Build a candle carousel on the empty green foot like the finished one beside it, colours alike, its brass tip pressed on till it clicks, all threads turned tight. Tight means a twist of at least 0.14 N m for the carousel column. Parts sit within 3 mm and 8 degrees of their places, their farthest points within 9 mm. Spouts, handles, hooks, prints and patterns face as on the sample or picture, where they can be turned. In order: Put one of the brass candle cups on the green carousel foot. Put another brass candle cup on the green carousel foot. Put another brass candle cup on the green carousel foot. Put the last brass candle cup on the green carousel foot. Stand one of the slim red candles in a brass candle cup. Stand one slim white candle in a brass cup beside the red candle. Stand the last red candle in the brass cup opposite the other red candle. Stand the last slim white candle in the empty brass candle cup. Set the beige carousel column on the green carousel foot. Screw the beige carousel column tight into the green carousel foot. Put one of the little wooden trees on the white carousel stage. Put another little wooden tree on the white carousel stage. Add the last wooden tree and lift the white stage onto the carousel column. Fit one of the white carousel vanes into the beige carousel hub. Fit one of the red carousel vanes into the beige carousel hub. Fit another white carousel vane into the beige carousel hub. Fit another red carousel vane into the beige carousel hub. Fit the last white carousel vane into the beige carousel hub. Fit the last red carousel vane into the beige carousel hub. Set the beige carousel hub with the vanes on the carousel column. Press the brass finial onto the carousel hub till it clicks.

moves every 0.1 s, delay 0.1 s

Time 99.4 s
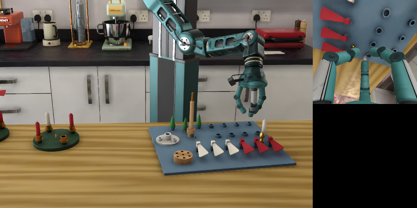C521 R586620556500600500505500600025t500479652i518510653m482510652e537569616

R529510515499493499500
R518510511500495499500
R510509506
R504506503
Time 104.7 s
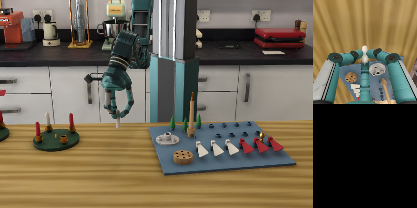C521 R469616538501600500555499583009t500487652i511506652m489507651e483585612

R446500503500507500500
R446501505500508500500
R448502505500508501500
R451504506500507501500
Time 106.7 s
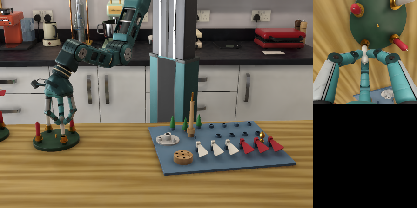C521 R421624543500600500573500568009t500487651i511506652m489507651e464581612

R501508500i489491493
R500508500i489491493
R500509501t500510495i488491492m510494494
R501510501t500511494i486490490m512493493
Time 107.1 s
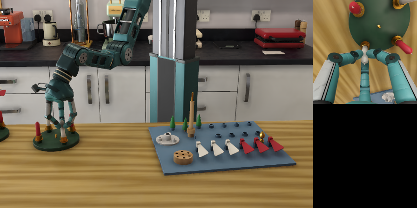C521 R421627543500600499573501568009t500487651i511506652m489507651e464581612

R501511501t500513494i484489489m514492492
R501512501t500513493i483488489m514491491
R501512501i484488489
R501510501i484488489
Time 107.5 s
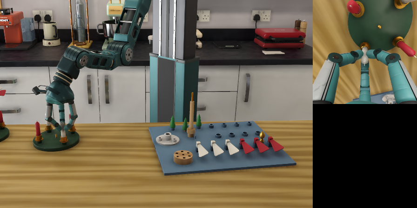C521 R421630543500600499573501568009t500487651i511506651m489506651e464582613

Ri484488489
R500504501i484488489
R500501500i484488489
Ri484488489
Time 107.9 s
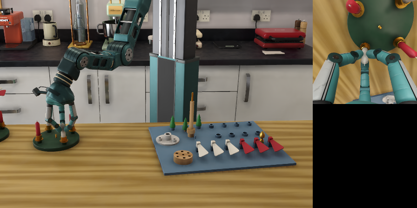C521 R421630543500600499573501568008t500487651i511506651m489506651e464582613

R500501500i484488489
Ri484488489m514491492
Ri484488489
Rt500508496i490492494m509495496
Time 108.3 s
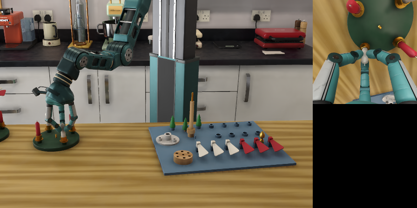C521 R421630543500600499573501568009t500487651i511506651m489506651e464582613

R500500500t500503498i496497498m503498498
Rt500499500i501500500m500500499
Rt500499500m499501500
R500500500t500499500i501501500m499501500
Rt500498500i502501500m498501500
R500499500t500496500i503502500m497502500
R500498500
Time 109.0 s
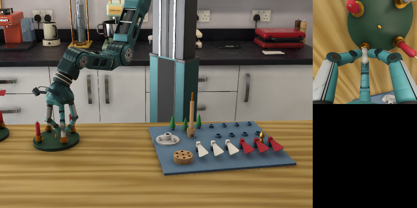C521 R421630543500600499573500568014t500484652i513508652m486508651e464582613

R500496500t500497500i503502500
R500490500t500498501i503502501m498501501
R501482500t500498501m498501501
R507473501501498500500m498501501
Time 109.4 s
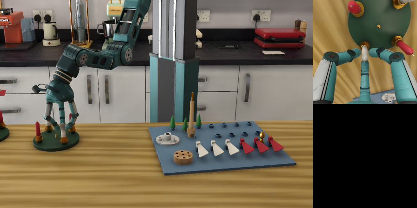C521 R421627543500600499573501568022t500481652i517510652m484509652e464582613

R515467502501496500500t500499500
R530469505500494500500
R543475508500492499500
R550480509501491499500
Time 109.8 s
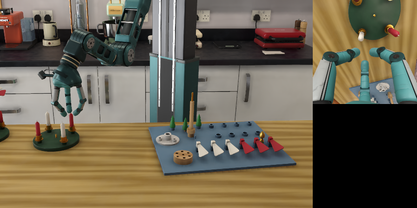C521 R430614544500600499568501573024t500479652i517510653m482510652e467582612

R551483509501491500500
R551486508500491500500
R552488509500491499500
R553489509501491499500
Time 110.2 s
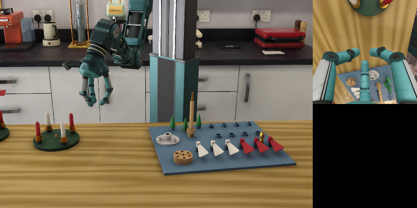C521 R452607548500600499558501582024t500479652i517510653m482510652e476586615

R552489509501491500500
R552489509501492500500
R553490509500492499500
R553491508500491499500
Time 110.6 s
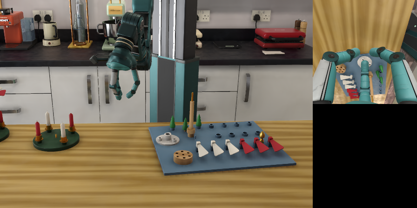C521 R475602552499600500547501588024t500479652i517510653m482510652e485588617

R553492508501491499500
R553492509501491500500
R552492509500491500500
R553493509500491499500
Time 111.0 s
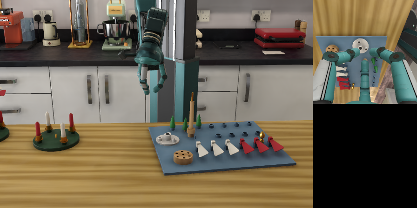C521 R498599555499600500534500594024t500479652i517510653m482510652e494588617

R553495509500491499500
R551497509500492499500
R547499508500492500500
R540501506501493500500
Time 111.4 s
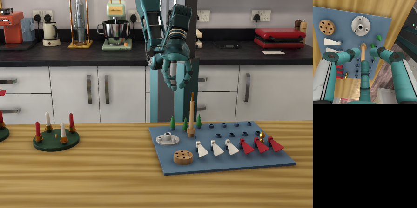C521 R520597559500600499522501597024t500479652i517510653m482510652e504587618

R532504505500495499500
R521507504500496499500
R511508503
R504505501
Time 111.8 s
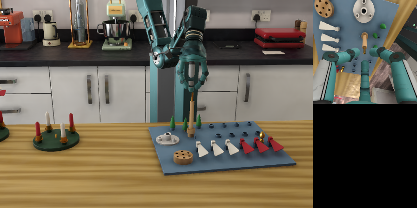C521 R532599561500600500515500599024t500479652i517510653m482510652e510586620

R501502500500499500500
hold
hold
R499506500
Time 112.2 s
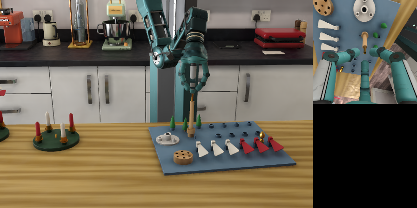C521 R533600561500600500514500599024t500479652i517510653m482510652e511586620

R499513500
R499522500
R500530500
R500535500
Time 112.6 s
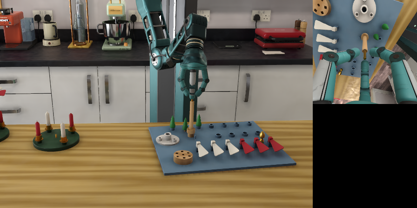C521 R533607561500600500514500599024t500479652i517510653m482510652e509588623

R500536500
R500532500
R500526500
R500519500
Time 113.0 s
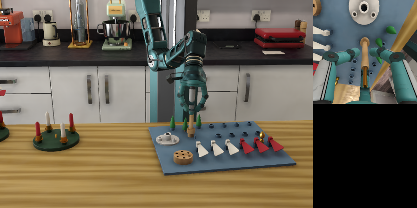C521 R533621561500600500514500599024t500479652i517510653m482510652e505591629

R500513500
R500506500
hold
R500500500
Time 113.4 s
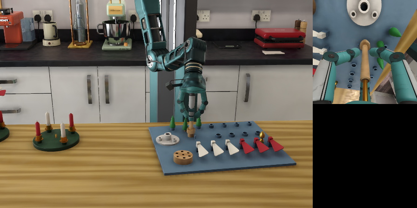C521 R533626561500600500514500599024t500479652i517510653m482510652e504592631

hold
Rt500502500i497499500m502499500
Rt500505500i496497500m504498500
R500501500
Rt500505500i495497500m504498500
Rt500505500m504498500
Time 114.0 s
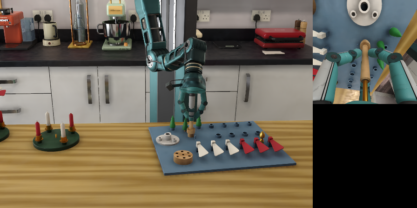C521 R533626561500600500514500599016t500484652i514508653m486508652e504592631

Rt500501500i498499499m501499500
Rt500504498i494496496m506497497
Rt500508495i488493492m512493493
R499498500t500512493i484491490m516491490
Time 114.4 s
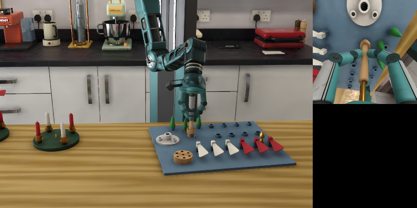C521 R533626561500600500514500599011t500486652i511507652m488507652e504593631

R497492500500501500500t500511494
R493485500500503500500i486492492
R480480499500505500500
R466480498500507500500
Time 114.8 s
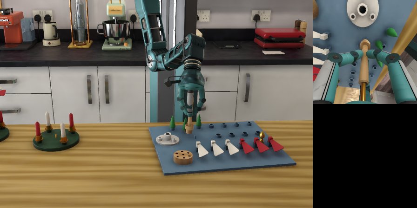C521 R531622561500600500517500599009t500487651i510506651m488507651e504592630

R455483498500509500500
R449486497500510500500
R447488497500511500500
R446490497500511500500
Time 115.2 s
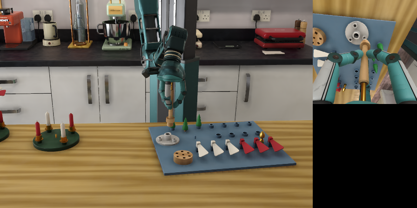C521 R511615560500600500530500595009t500487651i511506651m488507651e499593630

R447492497501510501500
R447492497501510501500
R446493497500510501500
R445494497500510500500
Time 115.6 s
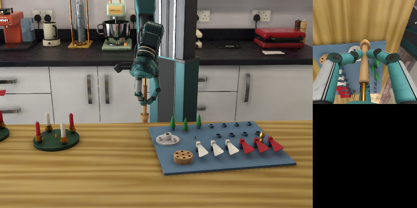C521 R488611559500600500545500590009t500487651i511506651m488507651e492593628

R446494497500510500500
R446494497500511501500
R446496497500511501500
R446496497500510501500
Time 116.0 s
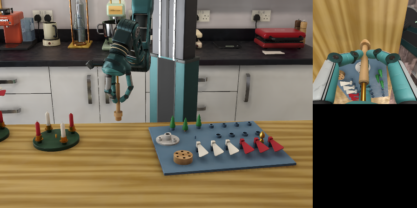C521 R464609558501600500558499581009t500487651i511506651m488507651e484591624

R446497497500510501500
R445497497499511501500
R445498497499511500500
R446499497500510500500
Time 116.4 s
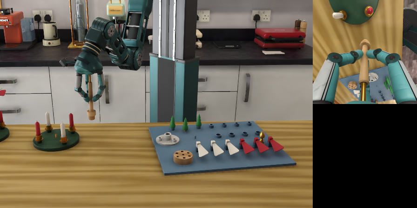C521 R441608557500600500570500571009t500487651i511506651m488507651e474588620

R448501498500509501500
R452503498500509501500
R459504498500508501500
R468506498500507501500
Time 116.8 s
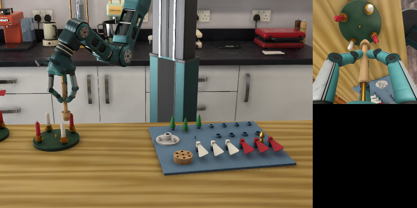C521 R419608556501600500579499561009t500487651i511506651m488507651e464583616

R480508499499505501500
R489508499499503501500
R496505500
hold
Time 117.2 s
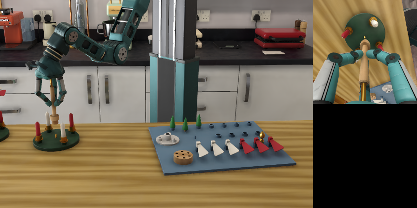C521 R411612555500600500583500556009t500487651i511506651m488507651e459581615

hold
hold
R500507500
R500514500499500499500
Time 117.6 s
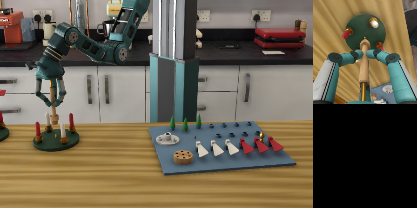C521 R411612555500600499583501556009t500487651i511506651m488507651e459581615

R500519500
R500520500498500499500
R500516500
R500511501
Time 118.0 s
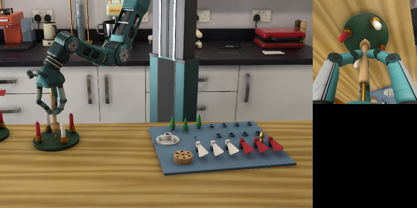C521 R411620555501600498583500556009t500487651i511506651m488507651e460583617

R500508500
R500507500
R500506500i487492493
R500505500
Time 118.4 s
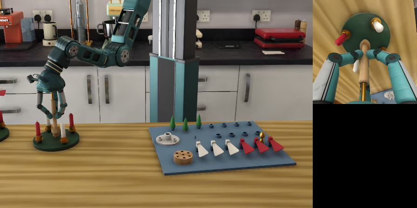C521 R411624555501600497583500556009t500487651i511506651m488507651e461584619

R500503500
hold
hold
hold
R501501500502523500500
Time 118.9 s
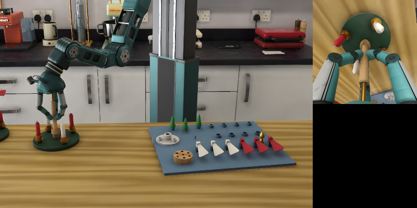C521 R411625555501600497583500556009t500487651i511506652m488507651e461584619

R501501499503545500500
R500501499502554501500
R500501499501555501500
R500501499501555500500
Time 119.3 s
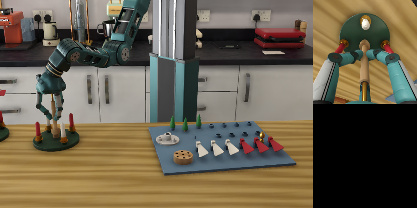C521 R411625555501600499600500507009t500487651i511506652m489507651e461580612

R500501499501555500500
R500501499500555500500
R499501500500551500500
R499501500501533500500
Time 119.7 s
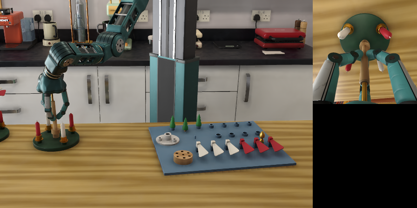C521 R411625555500600499574500433009t500487651i511506652m489507651e456569601

hold
R499500500500502499500
hold
hold
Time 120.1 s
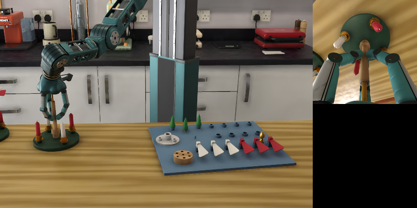C521 R411625555499600500552501414009t500487651i511506652m489507651e453562597

R500501500500499500500t500508496i490494494m511493493
R500501500500495500500t500503499i496498498m504498498
R500501500500477500500t500499500i501500500m499500500
R500501499500458500500t500499500i501501500m499501500
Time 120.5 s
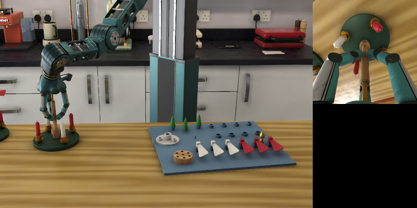C521 R411625555500600500554500416010t500487651i511506652m488507651e453563598

R500501500500447500500t500498500i501501500m498501500
R500501500500444500500t500498500i502501500m498501500
R500500501500445500500t500497500i503502500m497502500
R500500501500445501500
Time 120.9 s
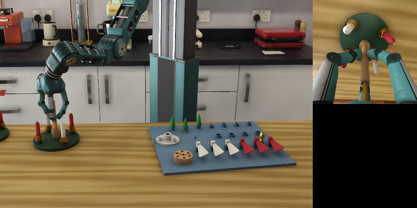C521 R411625555501600500596499471014t500484652i513508652m486508651e460576607

R499500501499445501500t500498500i503502500m498501500
R499500501499449500500t500498500i503502500m498501501
R499500501500468500500m498501501
R499500500500488501500t500498501
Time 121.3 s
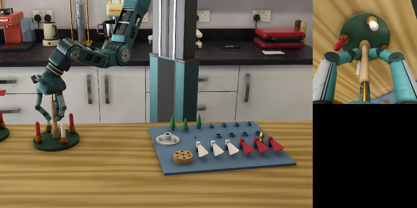C521 R411625555500600500588500548021t500481652i516509652m484509652e461583617

hold
hold
hold
R500500501
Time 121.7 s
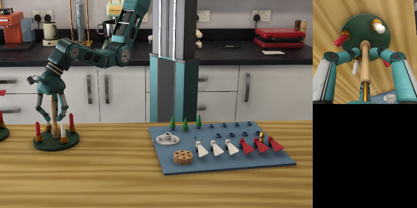C521 R411625555499600500582501557024t500479653i518510652m483510652e461584618

R500501501
R500501500500500499500e500496501
Re501491501
R500500500e502488502
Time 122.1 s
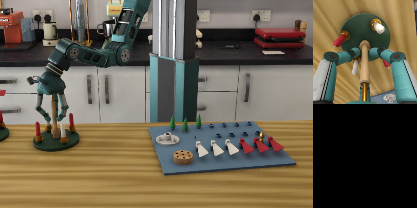C521 R411625555500600500582500557024t500479653i518510652m483510652e461583618

Re502486503
Re502484503
Re502484502
Re502487502
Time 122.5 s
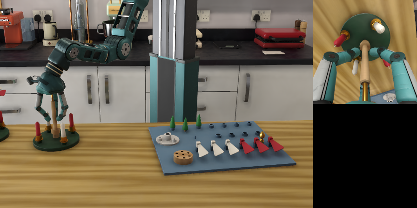C521 R411625555500600500582500557024t500479653i518510652m483510652e462577619

R500500500e501490501
R500499500e501494501
hold
hold
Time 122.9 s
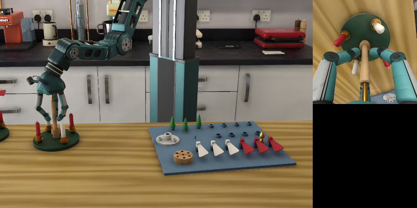C521 R411625555500600500582500557024t500479653i518510652m483510652e462573620

hold
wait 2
R500499500502499499500
R500499499504497496500
R499499499505495493500
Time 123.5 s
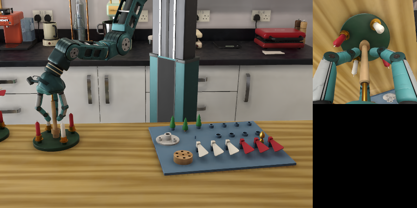C521 R411625555501600501582499558024t500479653i518510652m483510652e462572619

R498500499506494492500
R498500499506493492500
R500500499504496495500
R500500500502499498500
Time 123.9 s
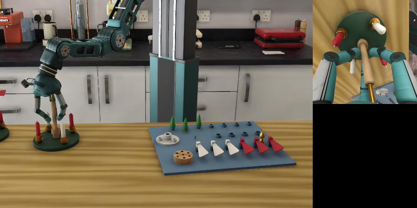C521 R411625555511599510575485564024t500479653i518510652m483510652e456567614

hold
hold
Rt500503500i498499500m502499500
R500500500500501500500t500506500i496498500m504498500
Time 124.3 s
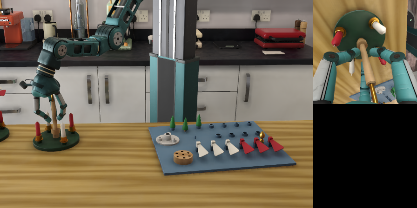C521 R411625555513598512574482564024t500479653i518510652m483510652e455566613

R500500500500502500500
R500500500500502500500t500506500i496498500m504498500
R500500500500502500500i496498500m504498500
R500500500500505500500t500502499i499499499m501499499
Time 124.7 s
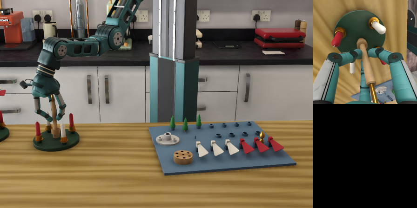C521 R411625555513598511576483563015t500485653i514508652m486508652e455566613

R500500501500521500500t500506496i494496496m507496496
R500500502500539500500t500511493i488493492m513492491
R500500501500550500500t500514492i485491491m516491490
R500499501500553500500t500514493m516491490
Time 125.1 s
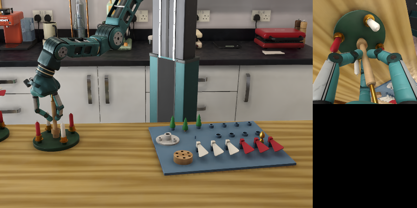C521 R411625555516598506591482537010t500487652i512507651m488507651e456565612

R500499501500554500500t500514493
R501499501500555500500
R501499501500555500500
R501499501500554500500
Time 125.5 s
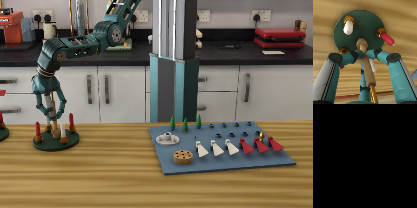C521 R411625555516598493590482460009t500487652i511506651m489507651e454561607

R501499501500554500500
R501499500500555500500
R501499500500555500500
R501499500500554499500
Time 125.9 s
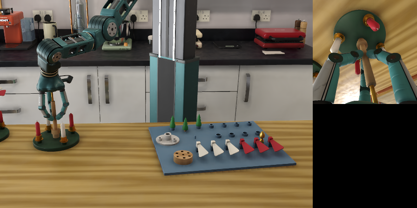C521 R411625555505598483534482407009t500487652i511506651m489506651e450554602

R501499500500554499500
R501499500500555500500
R501499499500555500500
R501499499500554500500
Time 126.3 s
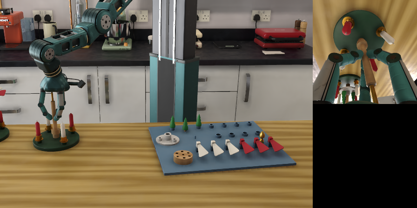C521 R411625555492598485456483412009t500487652i511506651m489507651e446548600

R500499499499554500500
R500499499499555500500
R500499499499555500500
R500499499500554500500i486491491m515490490
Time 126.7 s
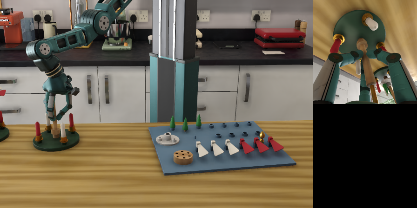C521 R411625555483598495406482471009t500487652i511506651m489506651e445550603

R500499499500554500500
R499499499499555500500i486491491m515490490
R499499500499555500500i486491491m515490490
R499499500500555500500i486491491m515490490
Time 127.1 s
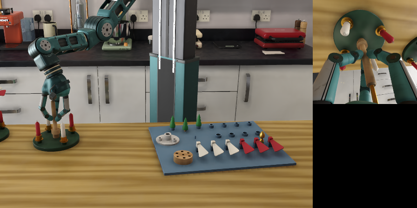C521 R411625555485598509414482548009t500487652i511506651m489507651e447557608

R499499500500554500500i486491491m515490490
R499499500500554501500i486491491m515490490
R499499500500555501500i486491491m515489490
R499499500500553501500i486491491m515489490
